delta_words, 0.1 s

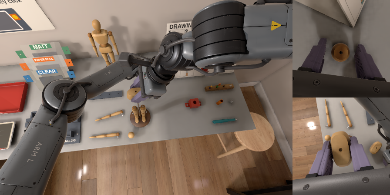R -32 414 176, -48 88 -5, -12 0 99, 34. L 61 729 405, 49 85 20, 37 0 -93, 54. Base. Camera 1530, 0 93 36, 100 0 0

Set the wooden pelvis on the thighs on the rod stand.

R down 12 tipaway 0 close 34 L left 1 tipaway 0 B500500500
